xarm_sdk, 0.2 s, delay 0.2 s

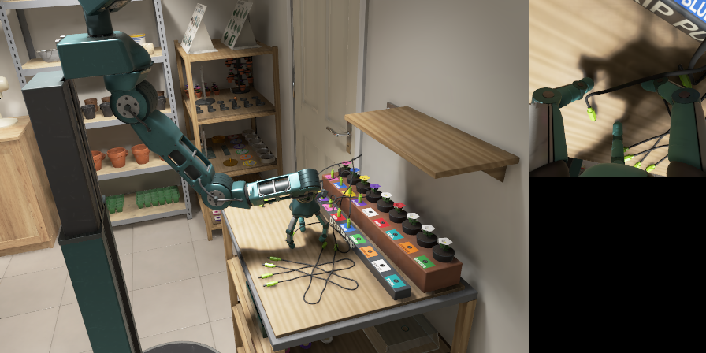R 536 -79 30, 5 0 -100, -11 -99 0, 90, tips 0 -48 152, 42 24 152, -55 32 152. Base. Camera 115 -1185 808, 23 87 -43, 96 -28 -5
arm.set_servo_cartesian([536.4, -79.4, 29.6, -180.0, -2.8, -6.2])
arm.set_gripper_position(519)
arm.move_thumb(0.0, -48.3, 152.4)
arm.move_index(42.0, 24.3, 152.3)
arm.move_middle(-54.9, 31.7, 152.3)
base.move(0.0, 0.0, 0.0)

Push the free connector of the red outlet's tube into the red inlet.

arm.set_servo_cartesian([534.5, -79.6, 30.4, -179.7, -3.1, -6.2])
arm.set_gripper_position(512)
arm.move_thumb(0.0, -48.8, 152.1)
arm.move_index(41.5, 24.1, 152.6)
arm.move_middle(-52.1, 30.2, 153.7)
